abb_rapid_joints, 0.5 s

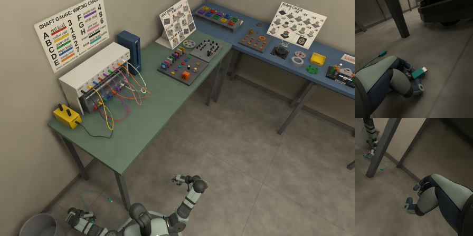R joints 153 31 -45 116 -65 -30 -62, 392 -298 302, 5 42 -91, 67 66 34, 14, tips 14 21 90, 14 58 91, 6 37 62, -8 34 55. L joints 75 49 18 49 -37 -71 -80, 352 394 -1, -49 -15 -86, -29 96 0, 8, tips 15 -23 91, 15 -51 92, 6 -37 62, -8 -34 55. Torso joints 8. Base. Camera -290 34 2106, 57 -23 -79, -28 -96 8
T_ROB_R: MoveAbsJ [153.1,31.4,-45.0,116.4,-65.5,-29.7,-62.3], vmax, fine, tool0;
T_ROB_R: g_MoveTo 13.7;
T_ROB_R: Set_thumb [14.1,20.9,90.2];
T_ROB_R: Set_index [14.2,57.8,91.4];
T_ROB_R: Set_middle [5.5,36.6,62.0];
T_ROB_R: Set_ring [-8.4,33.8,55.1];
T_ROB_L: MoveAbsJ [75.1,48.7,18.2,48.8,-36.7,-71.3,-79.7], vmax, fine, tool0;
T_ROB_L: g_MoveTo 8.0;
T_ROB_L: Set_thumb [14.6,-23.4,90.9];
T_ROB_L: Set_index [15.3,-51.0,92.3];
T_ROB_L: Set_middle [5.6,-37.0,61.9];
T_ROB_L: Set_ring [-8.4,-33.7,55.5];
Set_torso [7.8];
Set_base [0.0,0.0,0.0];

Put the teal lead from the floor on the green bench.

T_ROB_R: MoveAbsJ [153.2,31.3,-45.0,116.4,-65.5,-29.7,-62.4], vmax, fine, tool0;
T_ROB_R: Set_thumb [14.1,20.5,90.6];
T_ROB_R: Set_index [14.6,58.5,92.0];
T_ROB_R: Set_middle [5.5,36.6,62.1];
T_ROB_R: Set_ring [-8.3,33.8,55.2];
T_ROB_L: MoveAbsJ [85.6,49.3,8.2,57.2,-39.7,-68.8,-77.7], vmax, fine, tool0;
T_ROB_L: g_MoveTo 0.0;
T_ROB_L: Set_thumb [14.6,-29.4,88.5];
T_ROB_L: Set_index [16.4,-44.6,88.7];
T_ROB_L: Set_middle [5.6,-37.1,57.2];
T_ROB_L: Set_ring [-8.4,-33.7,52.0];
Set_base [0.1,-0.1,0.0];
